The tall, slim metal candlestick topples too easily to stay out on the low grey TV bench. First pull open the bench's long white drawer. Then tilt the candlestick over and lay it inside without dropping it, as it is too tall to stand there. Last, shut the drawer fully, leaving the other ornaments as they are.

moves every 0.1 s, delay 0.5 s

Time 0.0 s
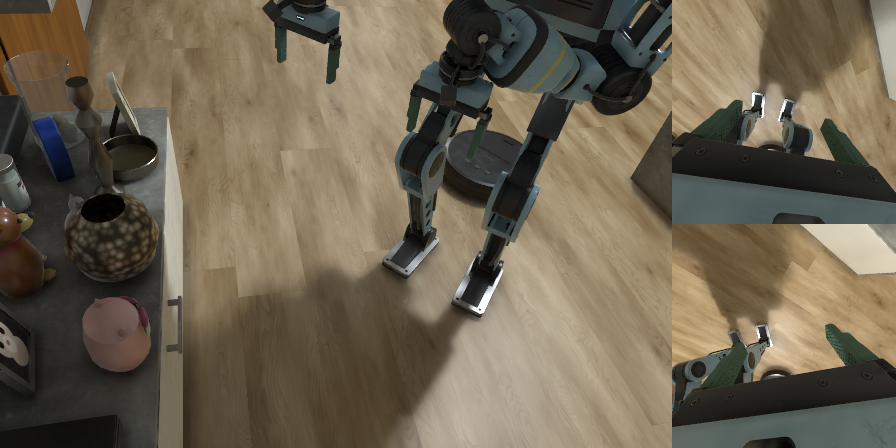C545 R496641494500600500417500556110e479570567 L558644447500600500418500557110e629615459

hold
R498501496500499502500 L501500499
R494501490499497505500 L503500497500500501500
R490502482499494509500 L507500493499500502500
R488503477499492512460 L512501488499500502500
R486504472498490514460 L516501484499500503500
R484504470498490515460 L519501481498499504500
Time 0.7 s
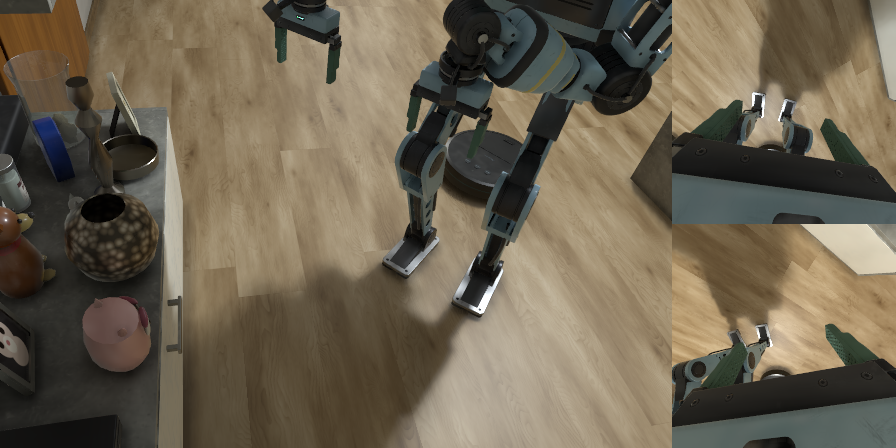C545 R496641494500600500417500556110e479570567 L558644447500600500418500557110e629615459

R484503470498490515460 L522501478498499504500
R484503470498490515461 L525501475498500505500
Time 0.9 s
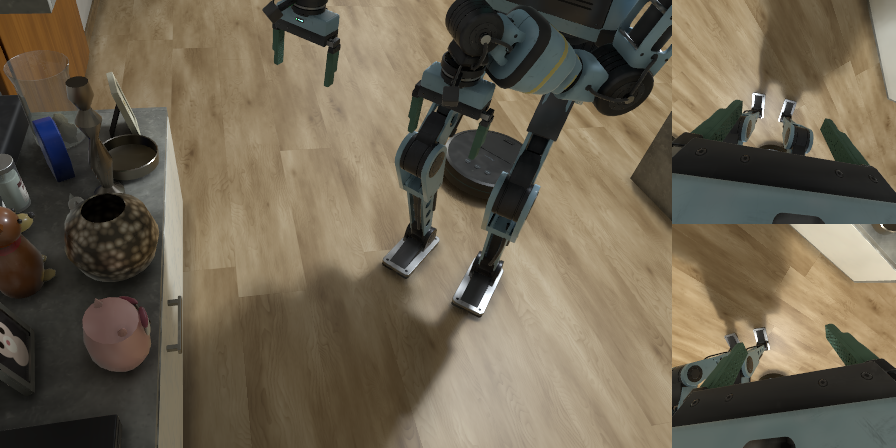C545 R494641491495600499416496554110e480572566 L558644446499600500418499557110e630615459

R484503469498489515500 L528502472498499506500
R485503469498489515500 L530502471498499506500
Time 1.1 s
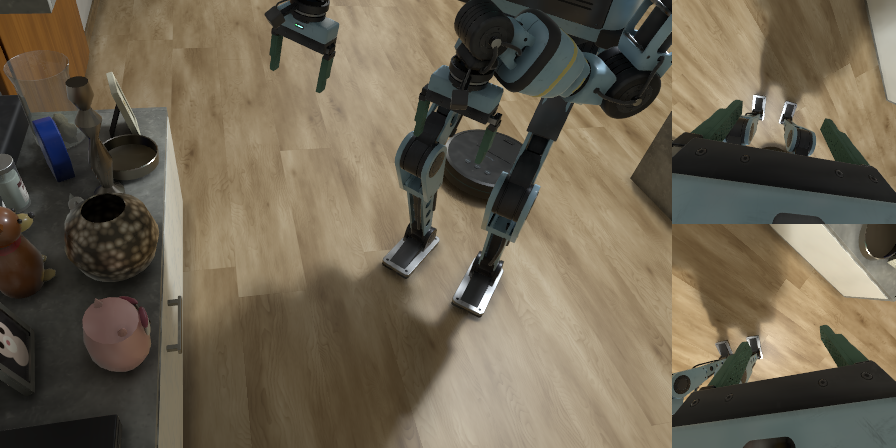C545 R491642486486599498413488548089e481578562 L561644443497600499418498557110e633615458

R485503469498490516500 L531501469497499506500
R485503469498490516500 L532501468497499506500
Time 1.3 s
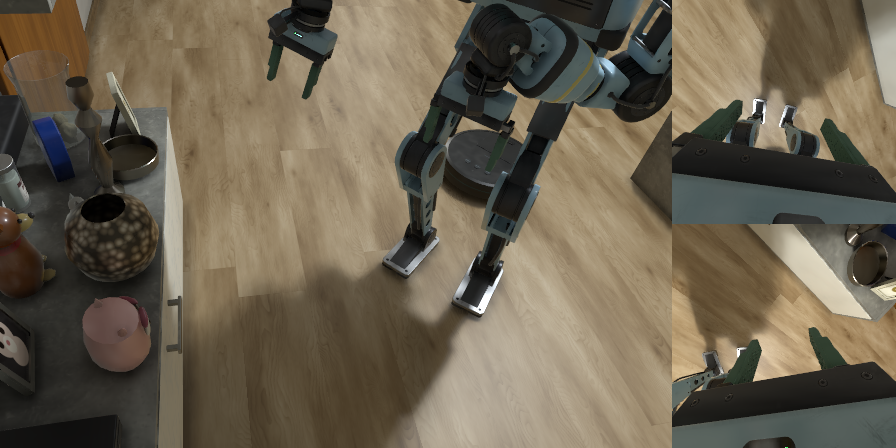C545 R488643479475597496411479541060e482583557 L565644438494600498417496556110e638616457

R485502469498489515500 L532502469497500506500e540492491
R485502469498489515500 L532502468497500506500
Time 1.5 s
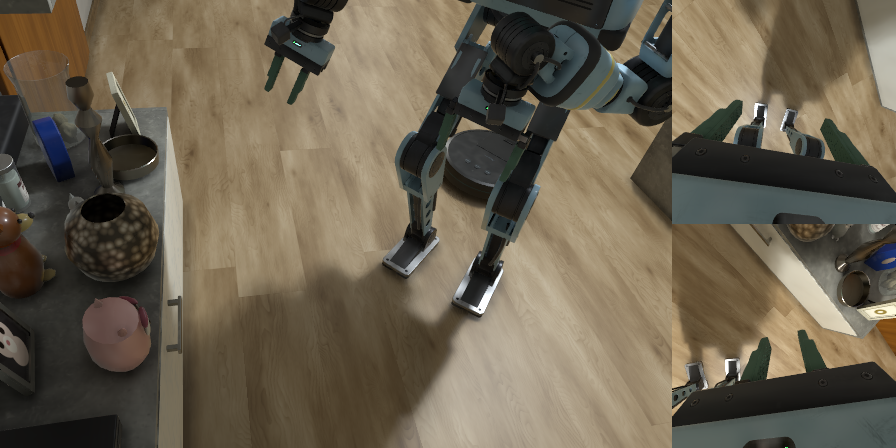C545 R485644474467594493411471536038e483586552 L569644434491600497418494556110e644616455

R485502468498490515500e501504480 L532501468497499506500
R485502468498490515500e501503480 L531501469497499507500
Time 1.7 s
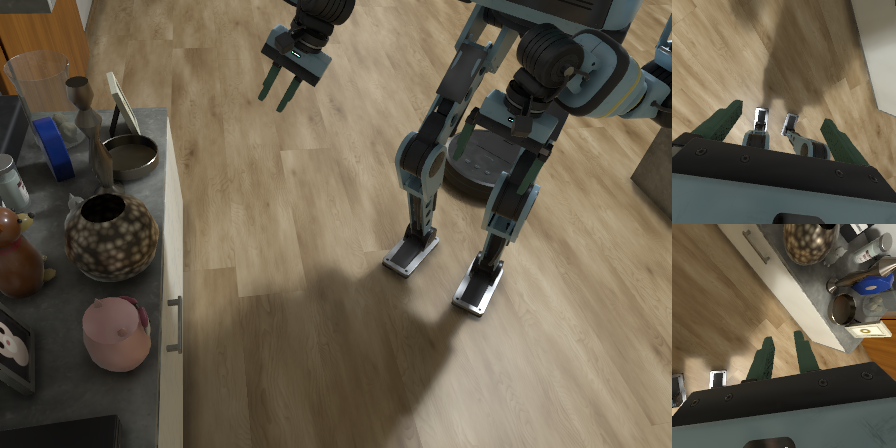C545 R480644466455588489413459527028e483589547 L577645425485599496418490556110e652616453

R485501469498490515500e502503483 L529501471497499506500
R487502469498489515500e503504483 L528501472498499505500
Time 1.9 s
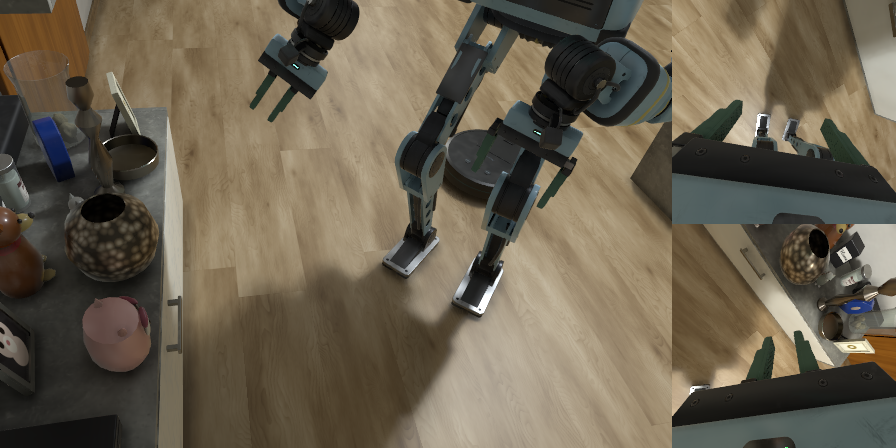C545 R476645459446582484417449521028e484592542 L584645418480598494418487555110e660615451

R487502469498489515500e503503483 L526501474498499505500
R486501469498489515500e503503483 L524501477498500505500
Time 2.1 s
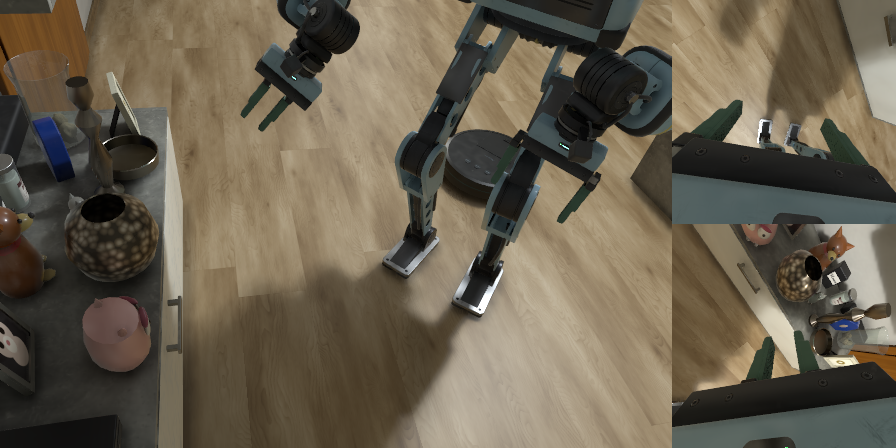C545 R473646453438576479422440515028e484593538 L591646411475597492418484556110e669613449

R487501469498489515500e503502482 L520500481498500504500
R487502469498490515500e504502481 L516501484498499503500
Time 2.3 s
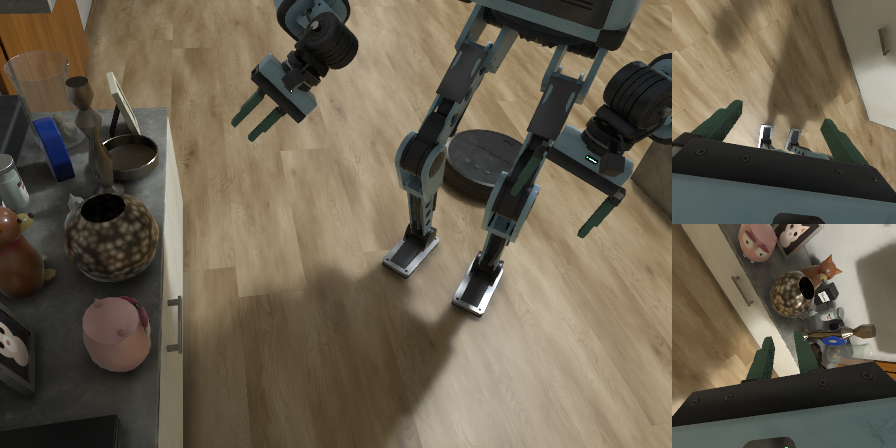C545 R469646446432568473428431510028e484594534 L597646404470595490419481555110e676610448

R487501469497490514500e504502481 L512501488499499503500
R488502471498490514500e504501481 L508500492499500502500
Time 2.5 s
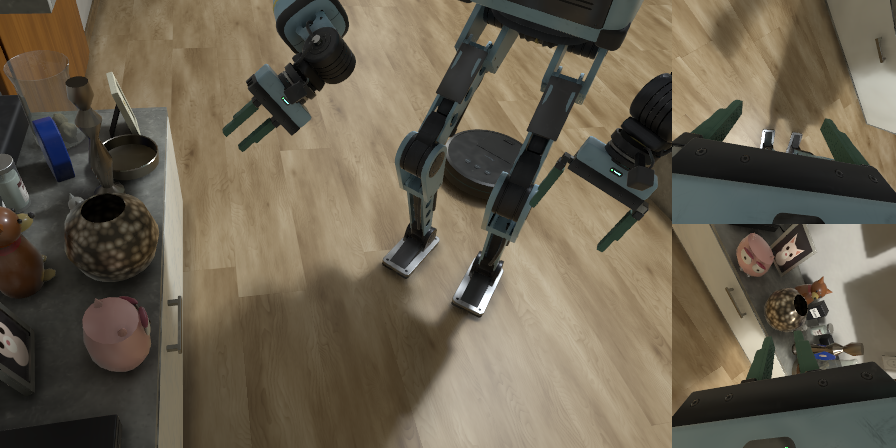C545 R466646439427559467436423505028e485594530 L602646398467594489419478555110e682607447

R490502475498491512500 L504500495
R493501480499493509500
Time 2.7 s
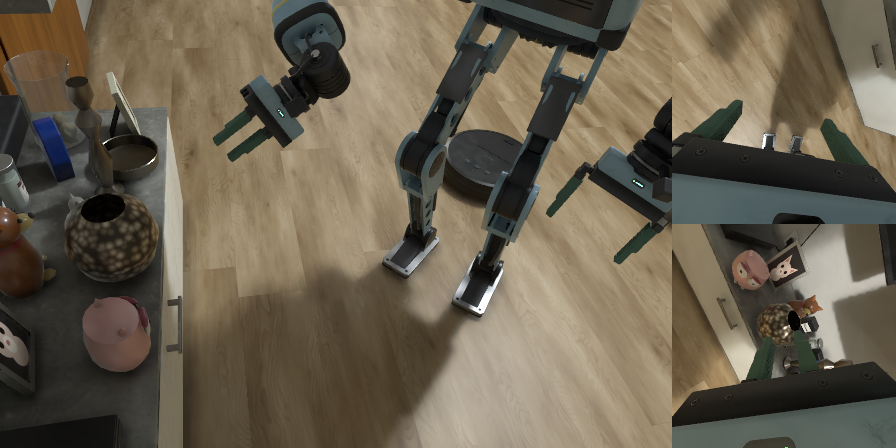C545 R462647432423550461445417501028e485595526 L607646393464592487420476555110e687605446

R496501489499496505500
R498500496
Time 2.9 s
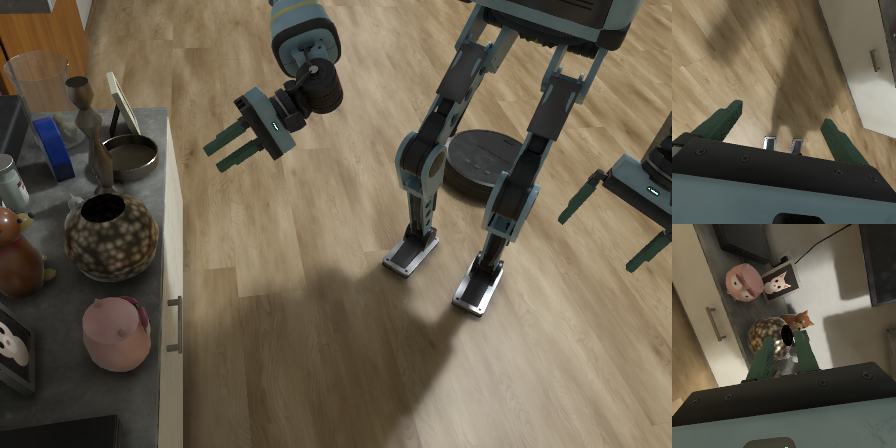C545 R459647425421541454455411498028e486596521 L610646389462591486420475555110e690603446

hold
R500500500500500500500
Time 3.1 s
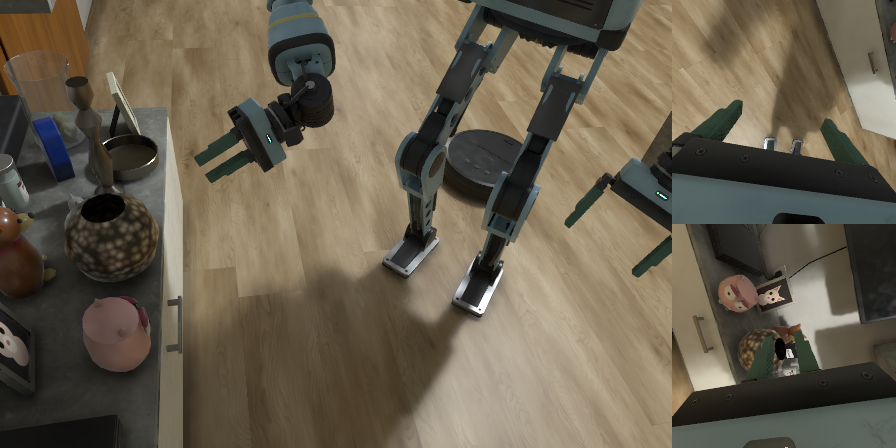C545 R456647419421532448465406495028e487596517 L612646388460591486421474555110e691602446

hold
R500502501 L501501500
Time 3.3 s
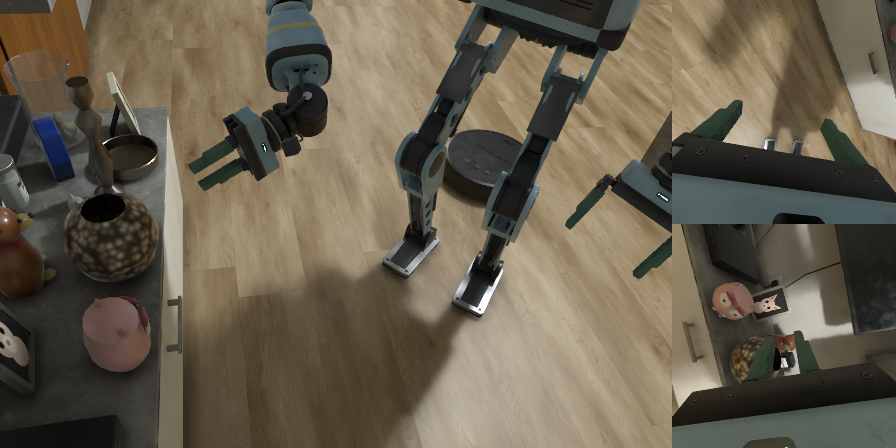C545 R455647415421527444471404494028e488596514 L612647387460591486421474555110e691602446

R500505501e503507503 L501504501e502502499
R501509501e506515505 L501508501e503505497
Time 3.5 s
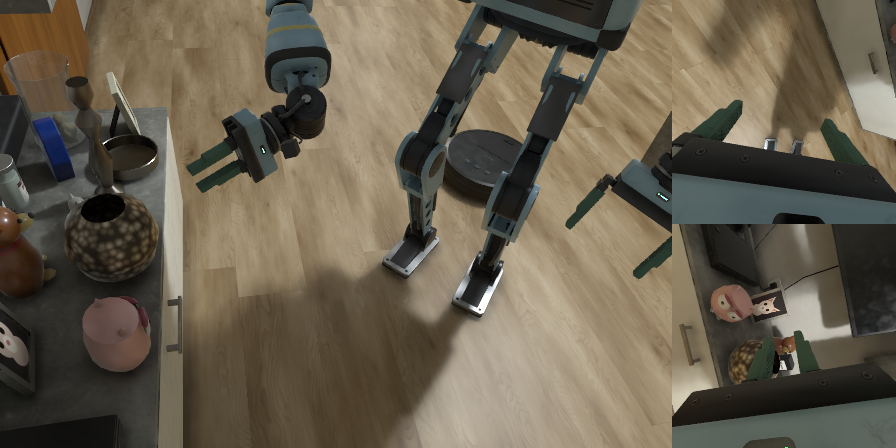C545 R455647415422526444472404495028e488596513 L612647387460591486421474555110e691602446

R501513501501500500500e506519505 L500512501e503509497
R500516500e506521504 L500515500e502512497
R500519500e506524503 L500519500501500500500e502515497
R500522500e507526503 L500523500e502517497
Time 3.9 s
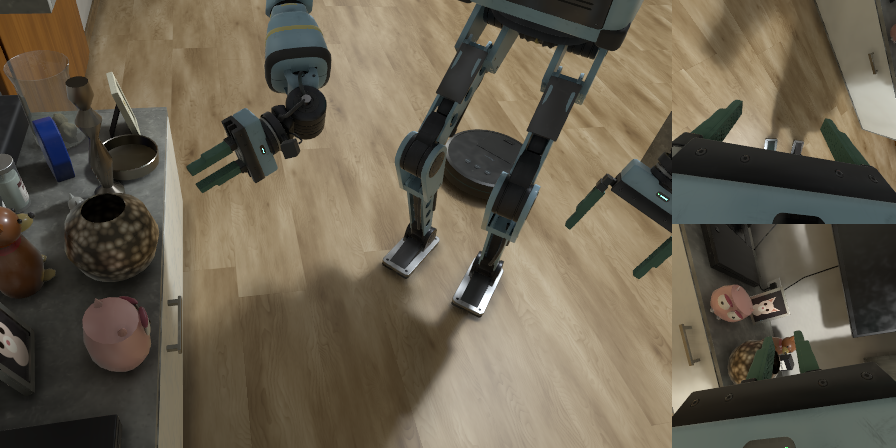C545 R454648415422526444472404495028e488596513 L612647387460591486421474555110e691602446

R500525500e508527502 L500525500500500500500e502517498
R500525500e507526501 L500525500e502517499
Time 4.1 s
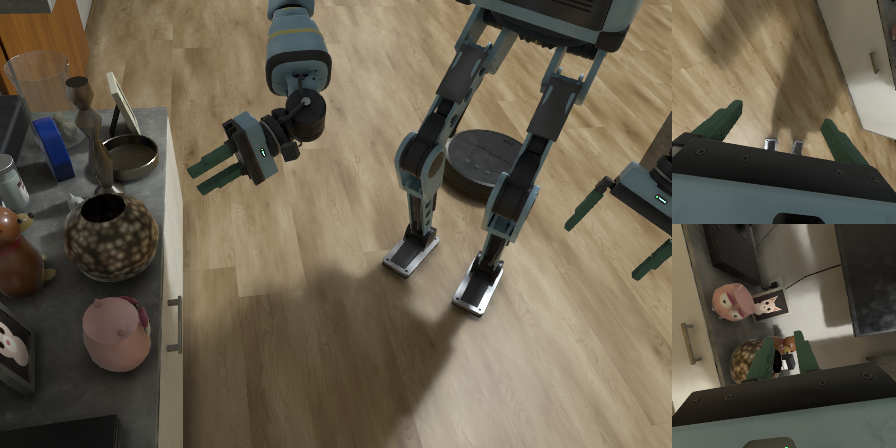C545 R455650415422526444472404495028e489599514 L612649388461591486421474555110e692603445

R500522500e504524502 L500521500e501517499
R500522500e504524502 L500521500e501518499
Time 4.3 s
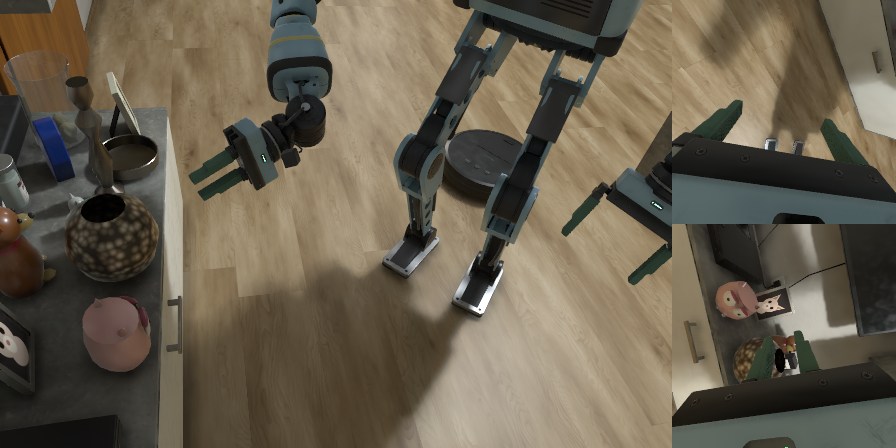C545 R455653415422527444471404494028e491604515 L612652388461591486421474555110e693605445

R501521500e503524502 L500521500e501517498
R500521500e503524502 L500522500e501518498
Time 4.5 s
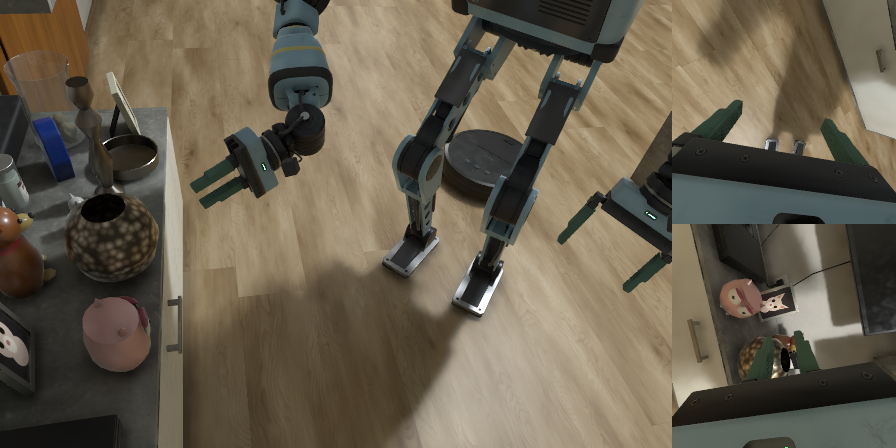C545 R455658416422527444472404494028e492609515 L612657388461591487421474555110e693609444

R500521500e502524502 L500521500e501518498
R500522500e502524501 L500522500e501519498
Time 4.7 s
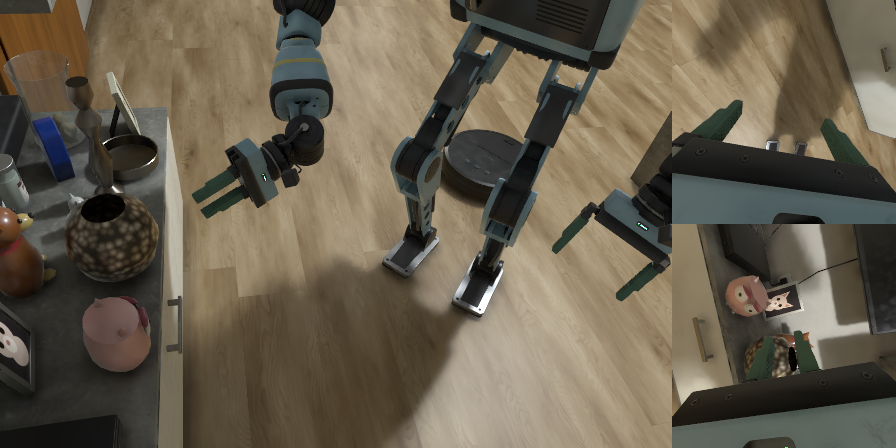C545 R455664415422527444472404494028e494615515 L612663388461591486421474555110e693613444

R500521500e502524502 L500520499e501518498
R500521500e502524501 L500521500e501518498
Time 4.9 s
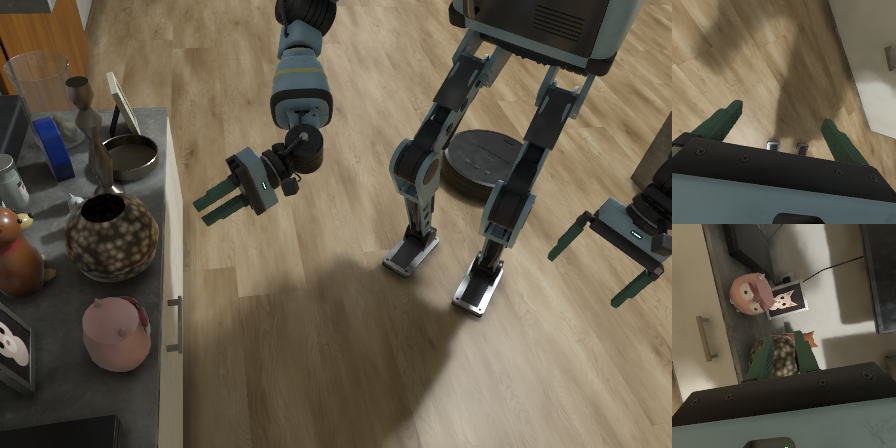C545 R455669416422527444472404494028e495620516 L612667388461591486421474555110e694617444

R501521500e502524501 L500521500e501518498
R500520500e501524502 L500521500e501519498
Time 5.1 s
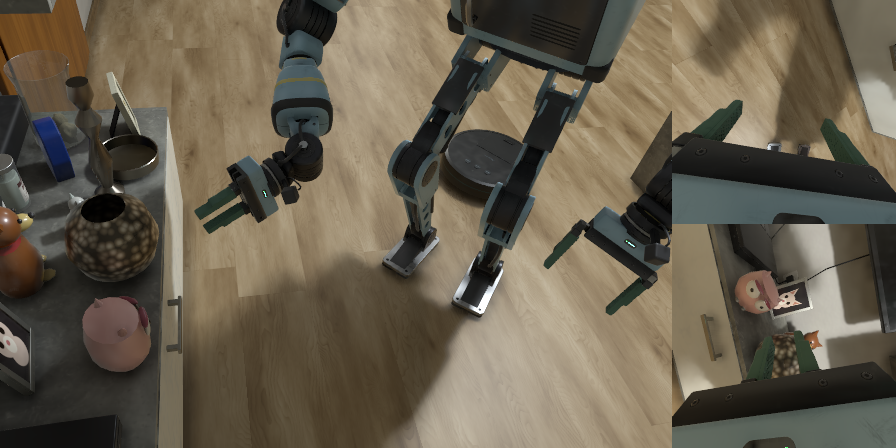C545 R455673416422527444472404494028e495626516 L612672388461591486421474555110e694621443

R500521500e501525502 L500521500e501519498
R499522500e501525502 L500521500e501519498
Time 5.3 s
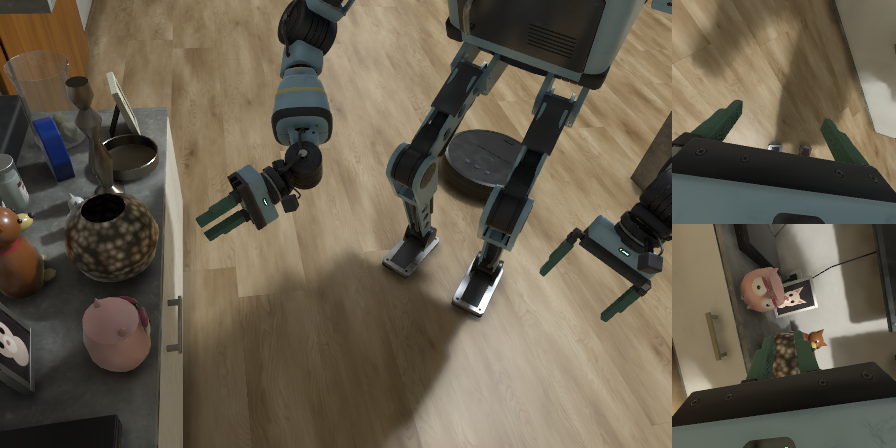C545 R455678416422527444472404494028e496631516 L612677388461591486421474555110e694625443

R500522500e502525501 L500521500e501519498
R500521500e501525502 L500521500e501519498
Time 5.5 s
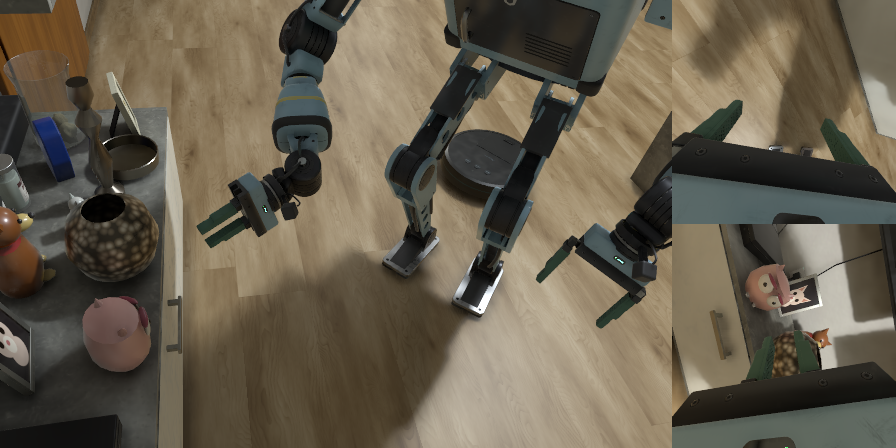C545 R455683416422527444472404494028e496636517 L612681388461591486421474555110e694629442

R500520500e500525502 L500520500e501519497
R500520500e501526502 L500521500e501519497
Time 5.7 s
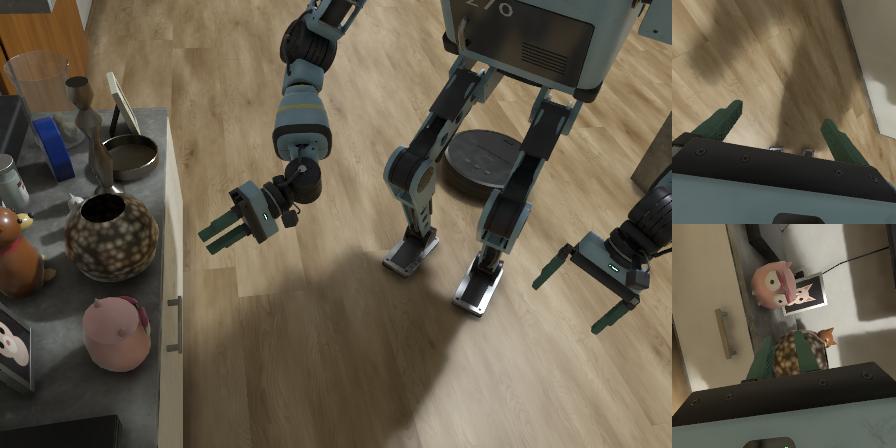C545 R455687416422527444472404494028e496642517 L612686388461591486421474555110e695633442

R500520500500500500500e502526502 L500521500e501519498
R500521499e502526501 L500521500e501519498
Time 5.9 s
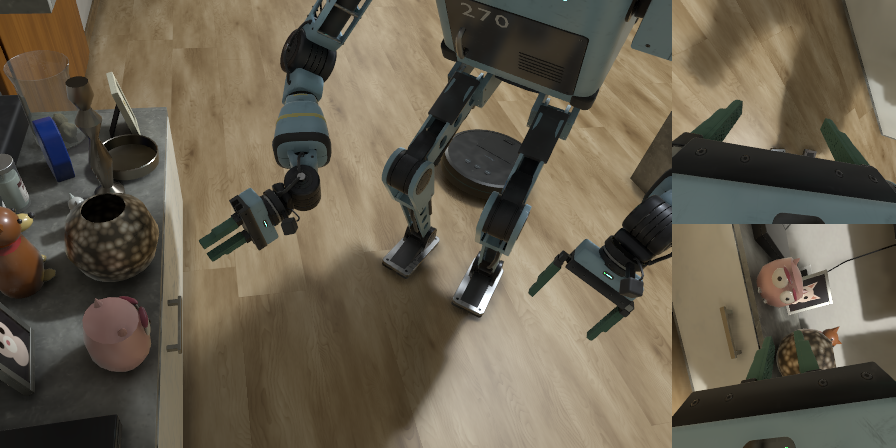C545 R455692416422527444472404494028e497647517 L612691388461591486421474555110e695637442

R500521499e501526501 L500521500e501519497
R500520500e501525502 L500520500e501519497
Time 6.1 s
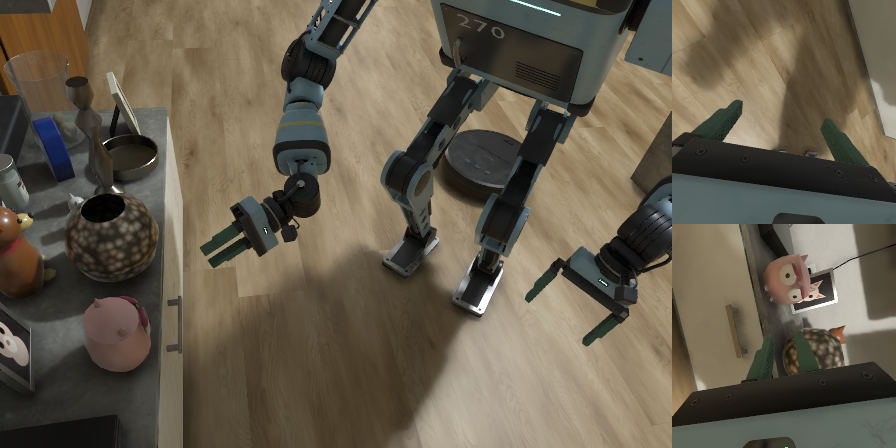C545 R455696416422527444472404494028e497653517 L612694388461591486421474555110e695641441

R500519500e501525502 L500519499e501518497
R499519500e502525502 L499520499e501518497
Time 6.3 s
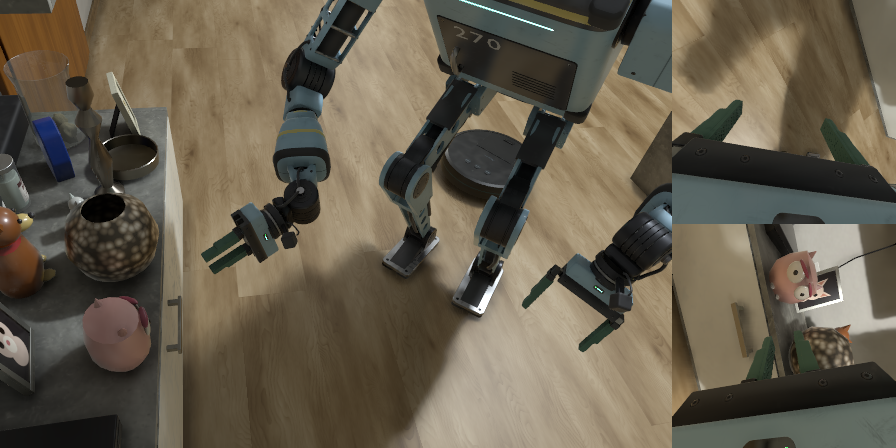C545 R455701416422527444472404494028e497658518 L612700388461591486421474555110e695645441

R500519499e503524501 L499520500e501517498
R500518500e503523501 L500518500e501516498
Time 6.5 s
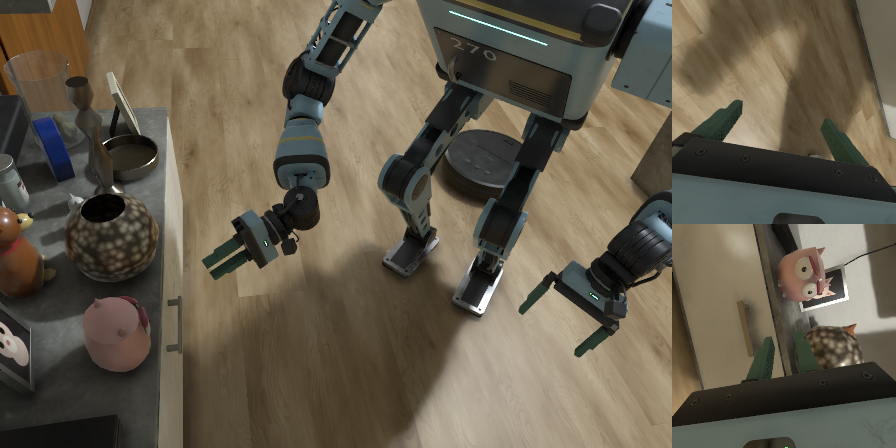C545 R455706415422527444471404494028e498664518 L612704388461591486421474555110e696649440

R500518499e504523501 L500519499e501516498
R500519500e505523501 L499519500e501516498
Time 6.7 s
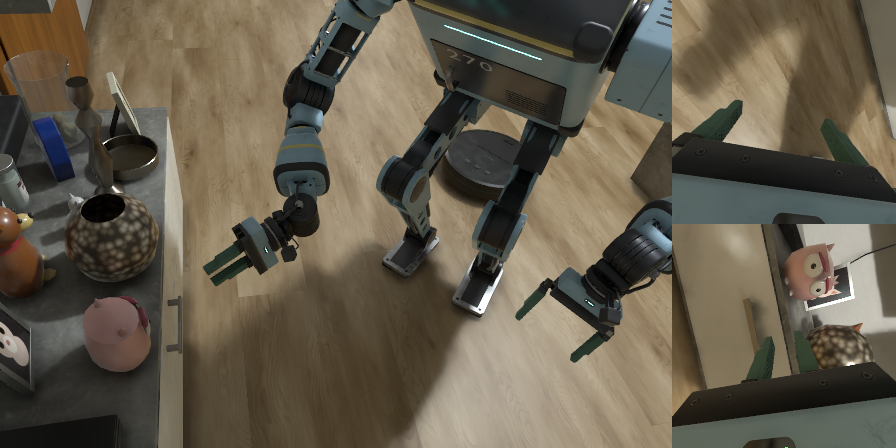C545 R455710415422527444471404494028e498670519 L612709388461591486421474555110e696653440

R500518500e505522501 L500518500e501515498
R500515500499500500500e505520501 L500516500e502513498
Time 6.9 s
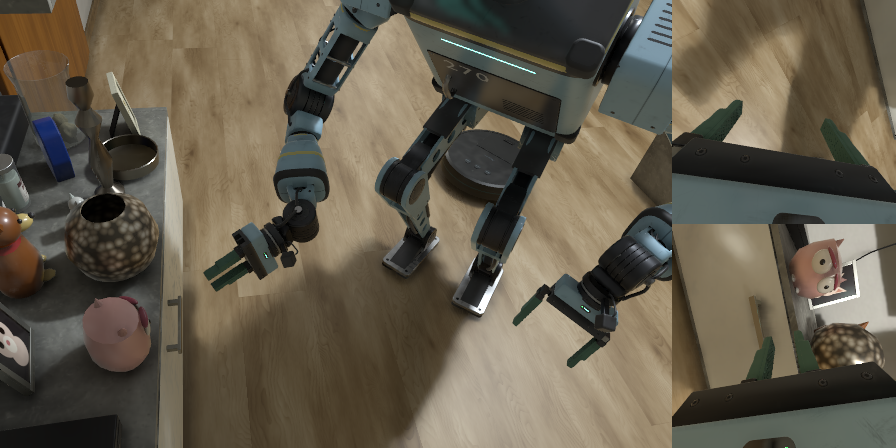C545 R455715415422527444471404494028e498675519 L612713388461591486421474555110e696657439

R500512500e506518501 L500513500499500500500e502511498
R500509500e507513501 L500509500e502507499
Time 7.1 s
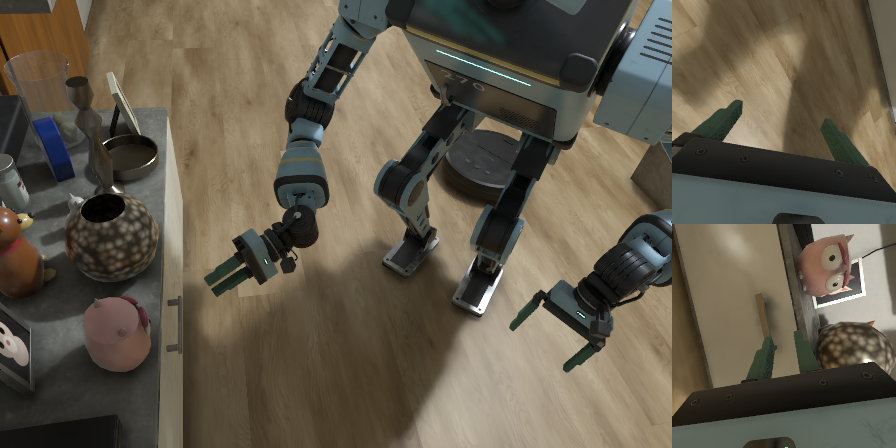C545 R455719415422527444471404494028e499680519 L612717388461591486421474555110e696661439

R500505500e508507500 L500505500e501503499
R500502500e506503500 L500503500
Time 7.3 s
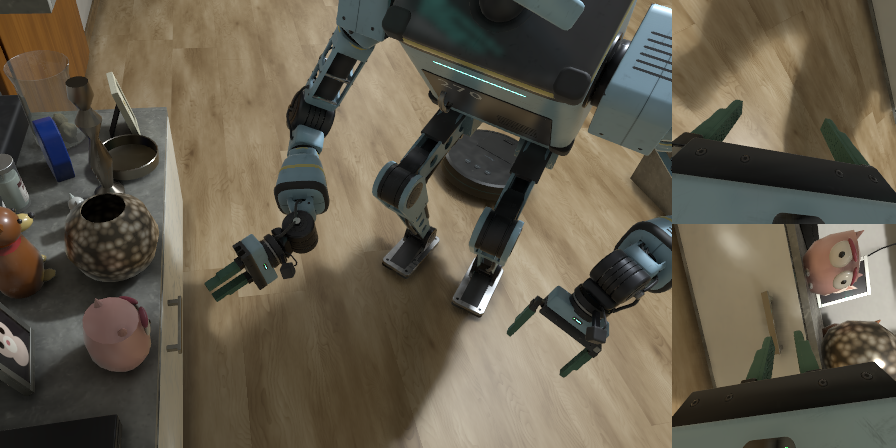C545 R455723415422527444471404494028e500685519 L612722387461591486421474555110e697664438

hold
hold
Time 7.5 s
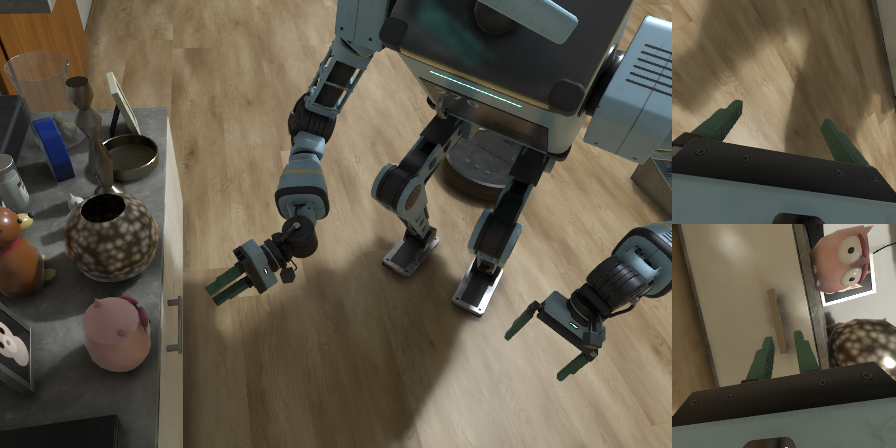C545 R455726415422527444471404494028e501690520 L612725387461591486420474555110e697667438

hold
R493503494
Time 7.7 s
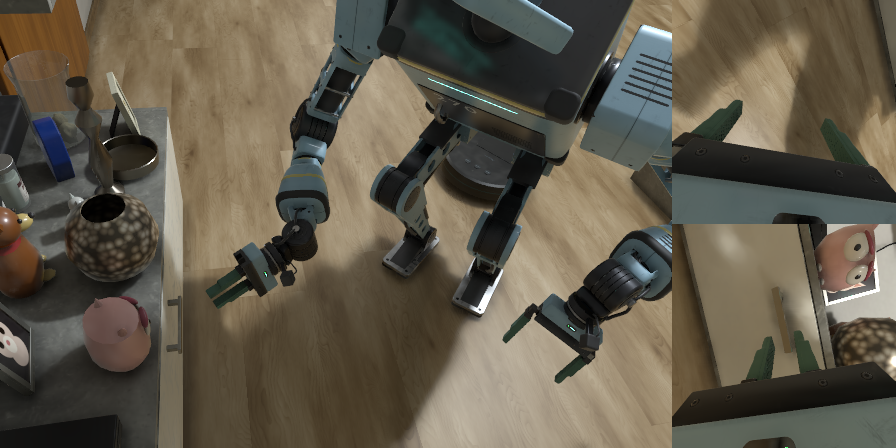C545 R454728415422527444472404494028e502693520 L612727387461591486421474555110e697669437

R485506487
R481507484
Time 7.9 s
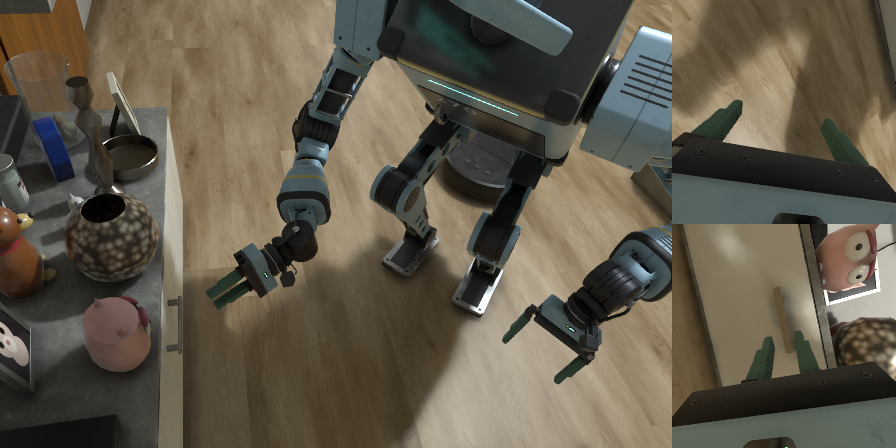C545 R455729415422526444471404495028e504693520 L612728388461591485421474555110e697669437

R481508483
R481507484
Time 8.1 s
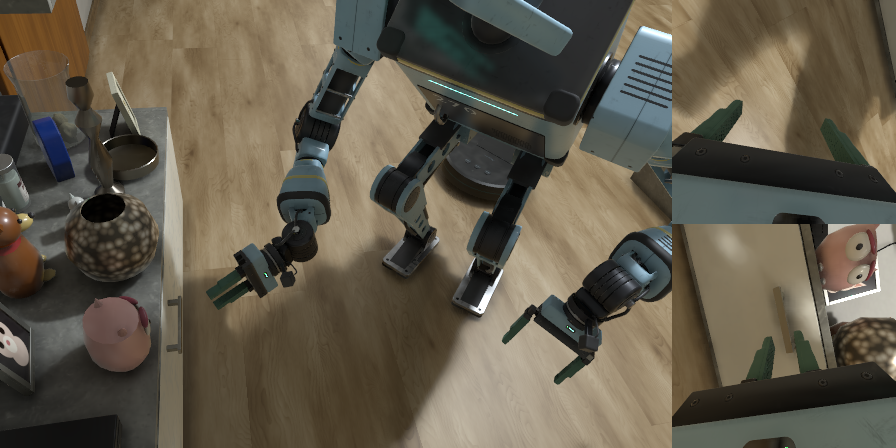C545 R454729415422526444472404495028e504694520 L612728387461591485421474555110e697669437

R483506486
R486505488
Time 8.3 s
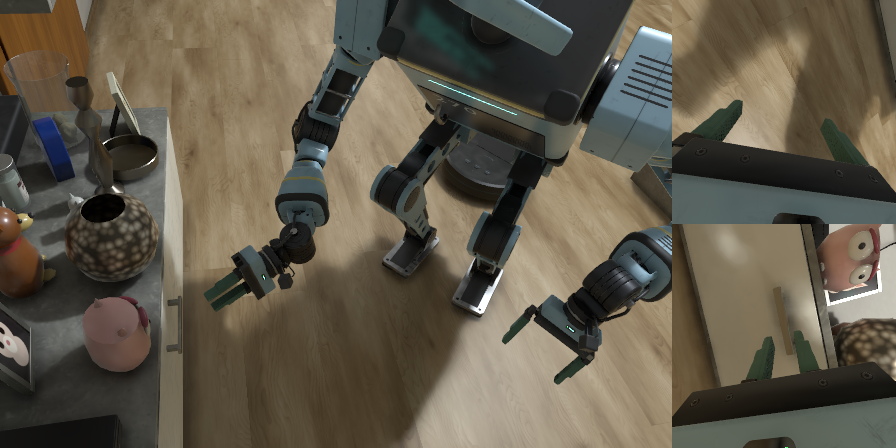C545 R452730414422526444472404495028e504694519 L612728388461591485421474555110e697669437

R487505489
R488504491
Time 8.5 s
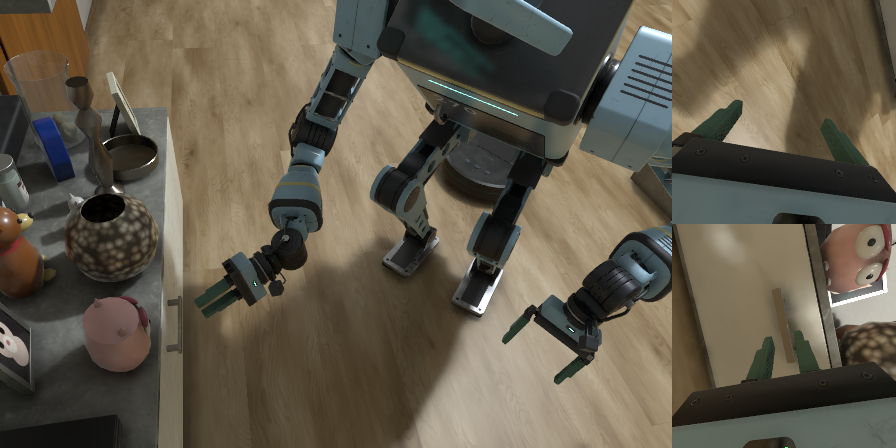C545 R448731410422526444472404495028e502693515 L612728388461591485421474555110e697669437

R490503493
R495502496
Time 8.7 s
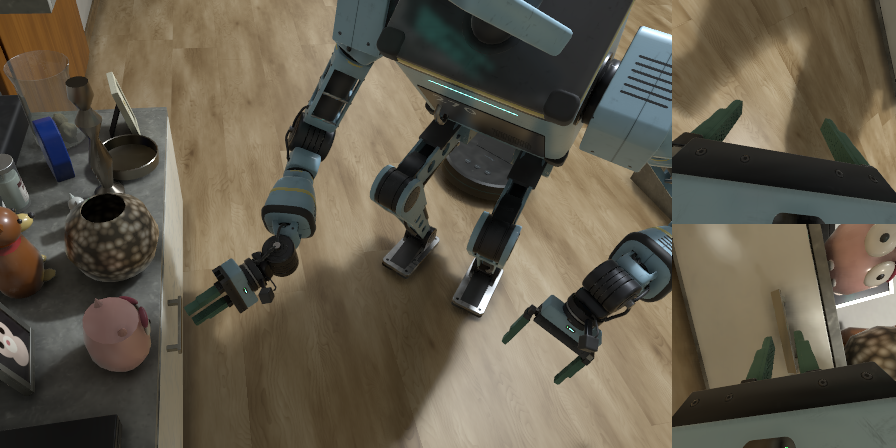C545 R444733407422526444472404495028e501693510 L612728388461591485421474555110e697669437

hold
hold
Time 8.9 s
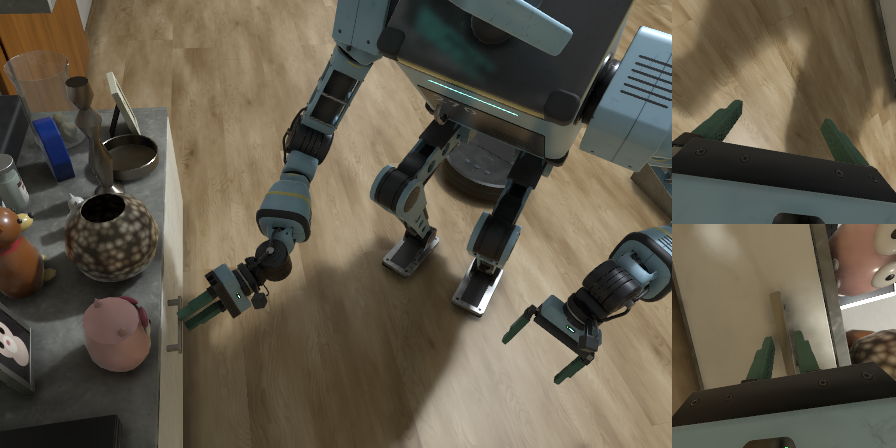C545 R441734404422526444472404495028e499693507 L612728387461591485421474555110e697669437

R500500500499500500472
hold
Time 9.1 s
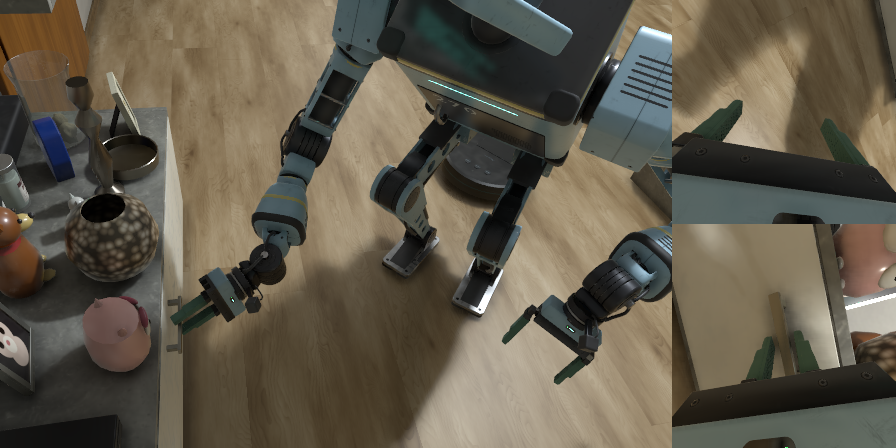C545 R438735403422526444472404495028e498692504 L612728387461591485421474555110e697669437

R500500500500500500500
hold
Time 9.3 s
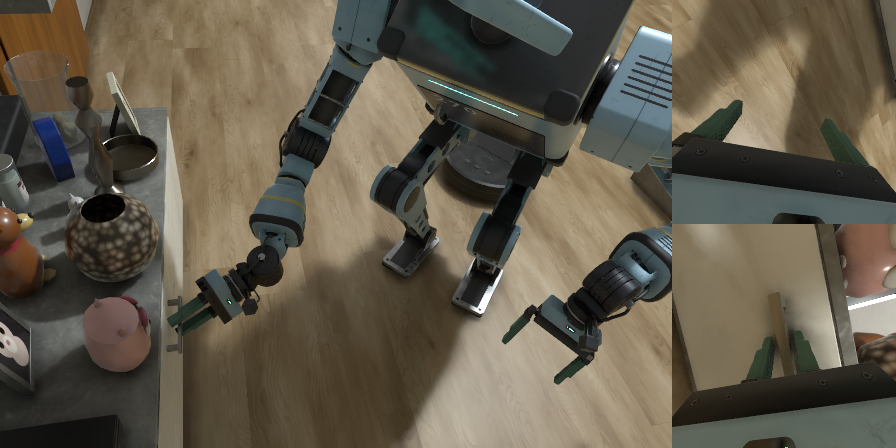C545 R437735402422526444472404495028e498692502 L612728387461591485421474555110e697669437

hold
hold
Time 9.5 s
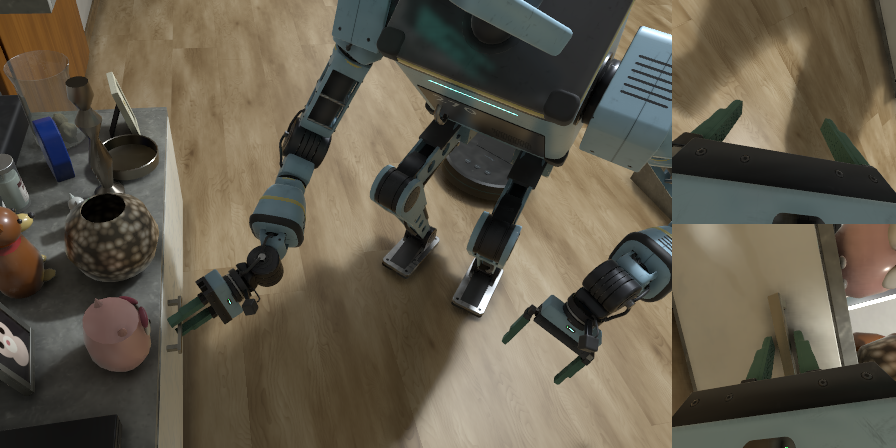C545 R437735402422526444472404495028e498692502 L612728387461591485421474555110e697669437

Re495498499
Re489495499
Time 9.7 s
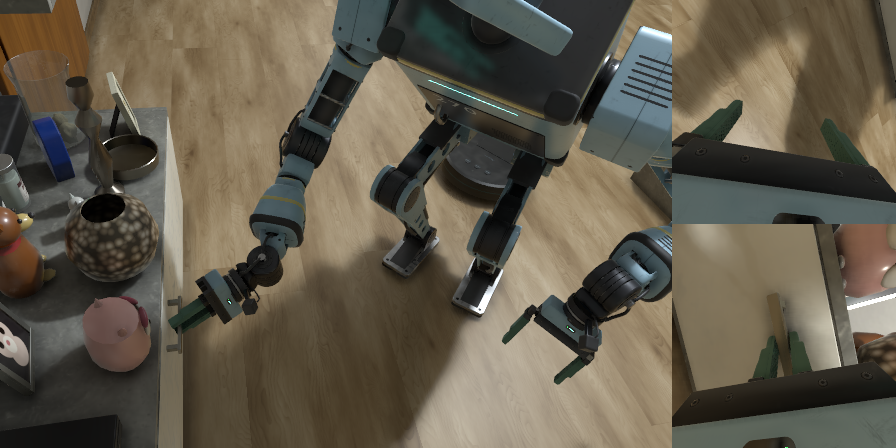C545 R437735402422526444472404495017e498692502 L612728388461591485421474555110e697669437

Re485493499
Re484493498
Re485492498
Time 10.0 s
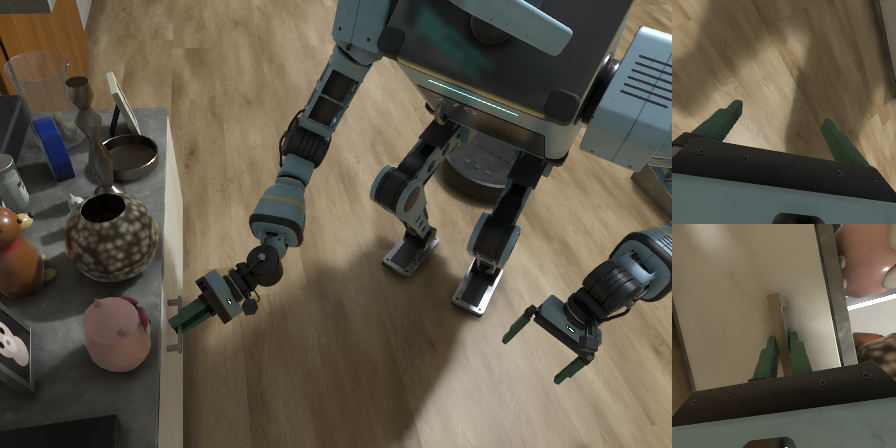C545 R437735402422526444472404495017e498692502 L612728388461591485421474555110e697669437

R502501500e487493498
R509501502e495498502
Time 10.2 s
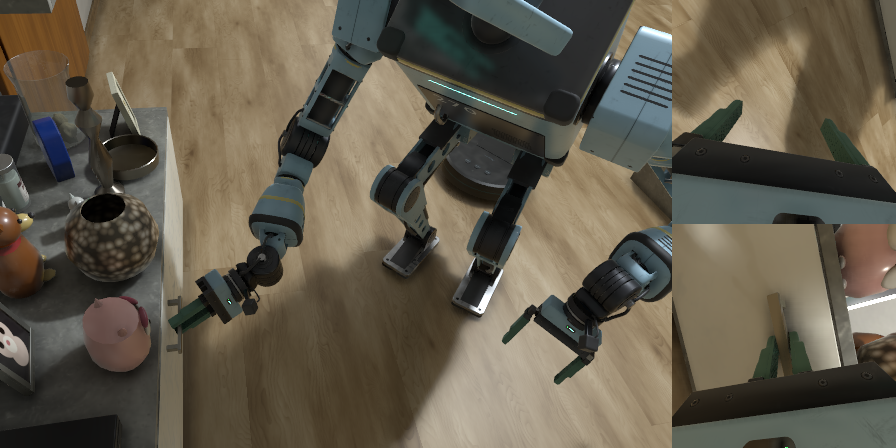C545 R437735402422526444472404495017e497691502 L612728388461591485421474555110e697669437

R518501504e503503506
R529501507
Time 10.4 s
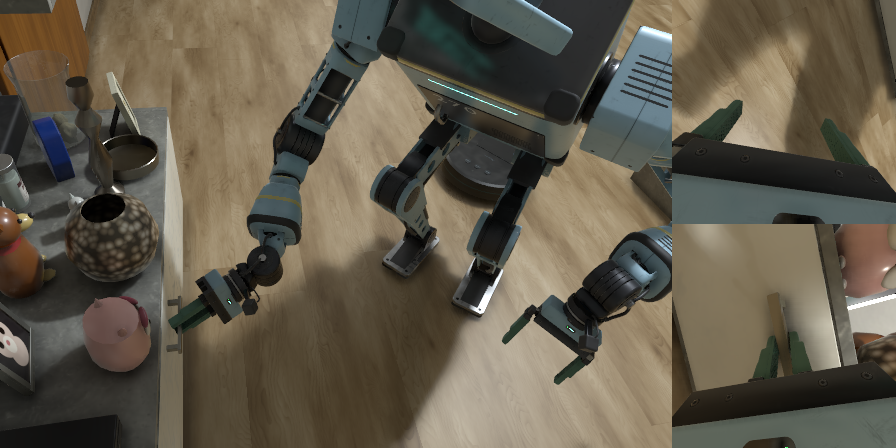C545 R437735402422526444472404495017e494690502 L612728387461591485421474555110e697669437

R535501508
R540501509
